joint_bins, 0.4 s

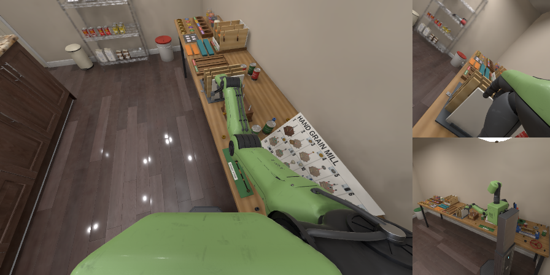R joints 46 -7 56 -46 -13, 776 -72 206, 34 -3 -94, 92 24 32, 62, tips 15 -5 124, 15 101 125, 6 43 75, -10 40 66. Torso joints 853. Base. Head 0 58. Camera 119 1 734, 53 0 -85, 0 -100 0

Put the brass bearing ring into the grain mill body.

91 137 170 105 144 88 129 139 115 128 116 117 128 128 128 128 128 128 128 128 128 128 128 128
